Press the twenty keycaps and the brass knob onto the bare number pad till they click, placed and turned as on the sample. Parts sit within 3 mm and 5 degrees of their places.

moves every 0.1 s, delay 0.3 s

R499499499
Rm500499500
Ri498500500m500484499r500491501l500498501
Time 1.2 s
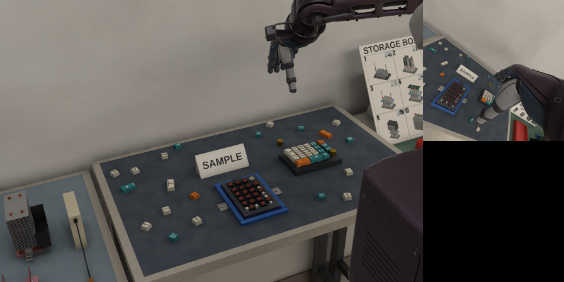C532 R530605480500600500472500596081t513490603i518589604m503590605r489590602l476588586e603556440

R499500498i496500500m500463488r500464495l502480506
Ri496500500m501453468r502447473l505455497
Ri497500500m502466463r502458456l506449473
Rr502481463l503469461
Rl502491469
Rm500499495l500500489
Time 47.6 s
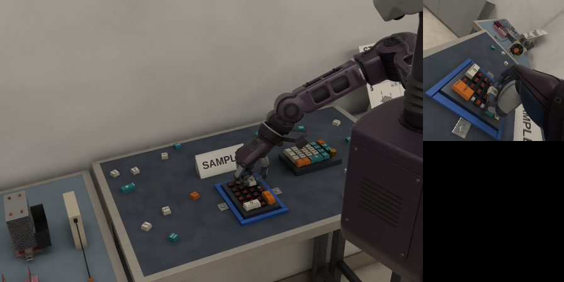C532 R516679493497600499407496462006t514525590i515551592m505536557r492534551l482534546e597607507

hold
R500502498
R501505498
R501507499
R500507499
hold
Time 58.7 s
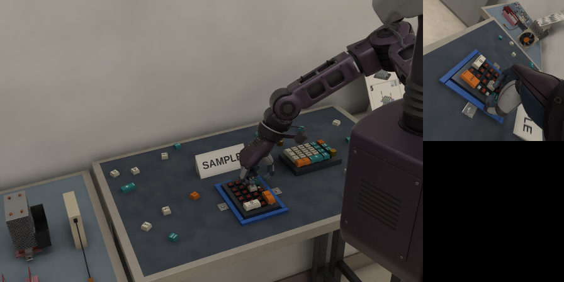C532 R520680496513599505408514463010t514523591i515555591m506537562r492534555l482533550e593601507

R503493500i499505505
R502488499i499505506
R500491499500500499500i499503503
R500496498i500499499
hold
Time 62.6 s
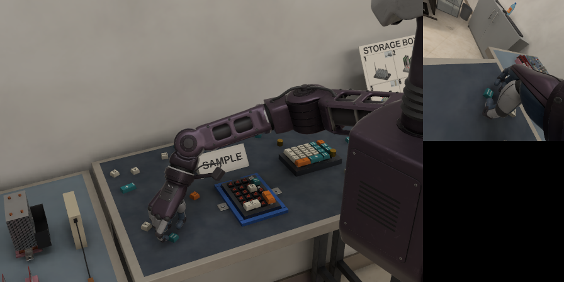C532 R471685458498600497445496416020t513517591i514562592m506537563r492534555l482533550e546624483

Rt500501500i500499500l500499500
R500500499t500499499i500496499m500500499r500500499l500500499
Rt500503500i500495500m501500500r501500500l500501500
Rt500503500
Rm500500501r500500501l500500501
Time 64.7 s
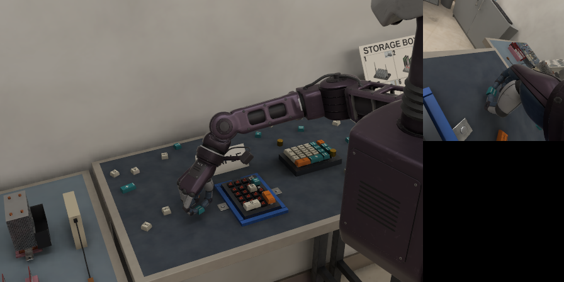C532 R487681476498600498427497432006t515525591i515551592m505537557r492534551l482534546e568624498

R534500536500514500500e540496505
R526502528500511500500e529498502
R515504516500507499500
R507507506500503499500
hold
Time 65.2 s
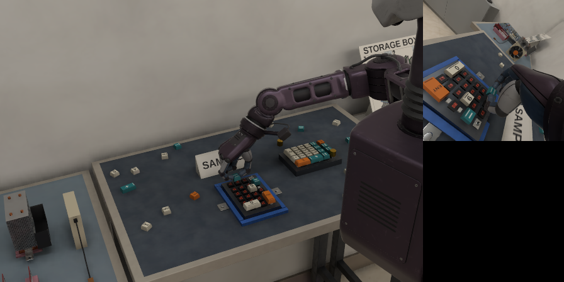C532 R508677499497600498410496456006t515525591i515551592m505537557r492534551l482534546e593619506

R500502500
hold
hold
hold
hold
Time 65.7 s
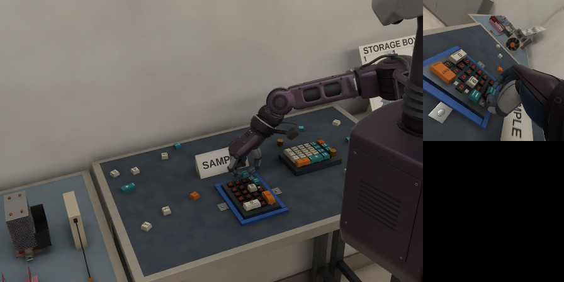C532 R512679504497600498408497462006t515525591i515551592m505537557r492534551l482534546e597619506

hold
R499499498
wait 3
R500501498
R501502497
R501504497
R500504499
R499503499
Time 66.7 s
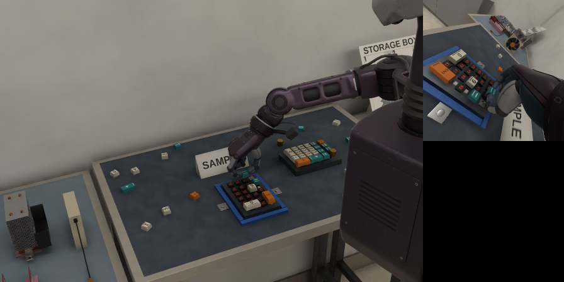C532 R512679503497600499408497462006t515525591i515551592m505537557r492534551l482534546e597619506

hold
Ri501496498m500500499l500500499
hold
hold
R500500499t500501499i500498499
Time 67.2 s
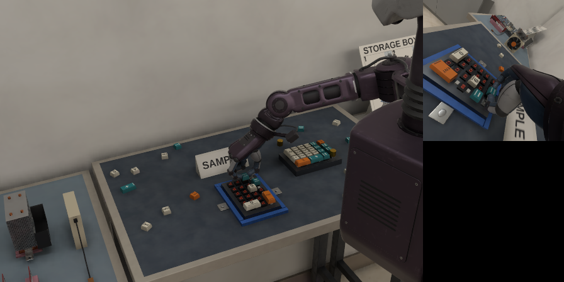C532 R512681503497600498408497462006t515525591i515551592m505537557r492534551l482534546e596620506

Rt500500499i499500500m500500501l500500501
R500500499t500498500i500502500
R500499499t500496501i500503500
R500493499t500497501
R501486499501500499500t500501500i500503500m500500501r500500501l500500501
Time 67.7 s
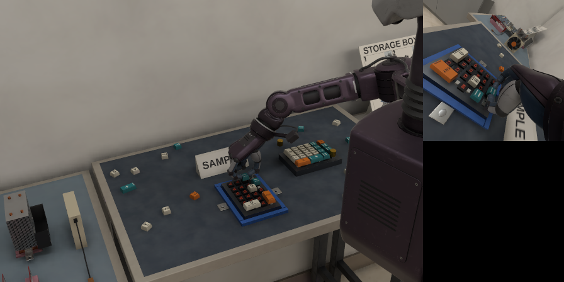C532 R512681503497600498408497462007t515525590i515551592m505537556r492534551l482534546e596620506

R506488502503500494500m500500503r500499502
R511494505505500488500m500500504r500499504l500500501
R511499505505500488500r500499502l500500501
R507500504504500491500m500500502r500500502l501499503
hold
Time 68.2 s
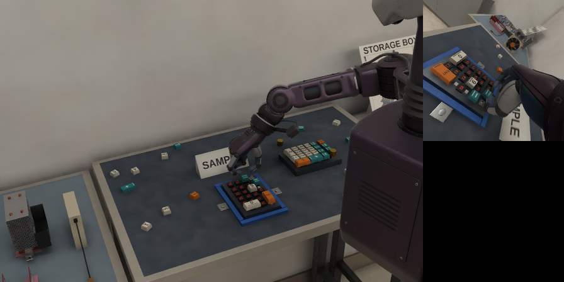C532 R513678504500600500407500462010t514523591i515555592m505537558r492534552l482534547e597618506

R501499500m500500501l500500501
hold
Rr500500501l500500501
Rl501499501
R495500496498503505500
R487500491495509513500
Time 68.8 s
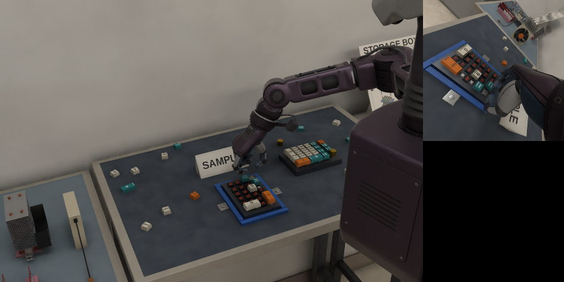C532 R517677506513599505408514462010t515524591i515555592m505537562r492533555l482533549e595614506

R486503490495510515500
R492508494497506510500
R497510497
R499507499
hold
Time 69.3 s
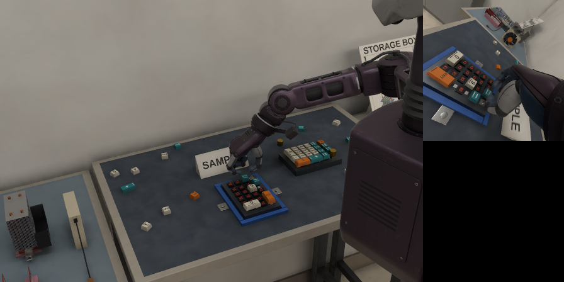C532 R512678503498600500404498471010t515524591i515555592m505537562r492533556l483532550e598617506

hold
hold
Rt500505500i500495500
R501500499500501500500
Ri500495500
Rt500498500i501495500
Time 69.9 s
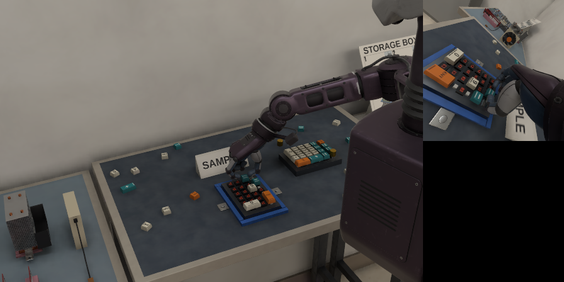C532 R512681503497600499404497472010t515524591i515555592m505537562r492533556l483532550e598620506

Rt500498499i500499499
R499500499t500501498i500497498m500500499r500501498l500501499
Ri500498498m500500497r500500497l500500498
R500499499500499500500t501504499i501496499
R500499498500497500500m500500497r500500498l500500498
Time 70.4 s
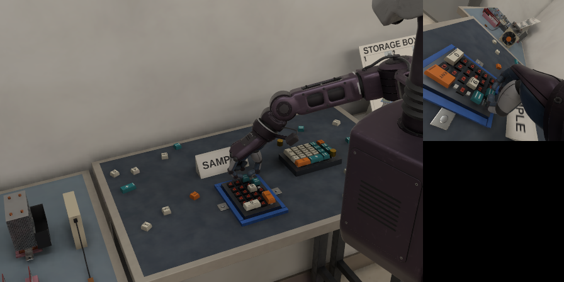C532 R512681503497600499404497473005t514525590i515549592m505537562r492533556l483532550e598619506

R500499498500494500500m500500497r500500498l500500498
R500500498500493500500r500500498
R499500498500493500500i500496498m500500498l500500498e497500500
hold
R500500498500498500500r500501499l500501499
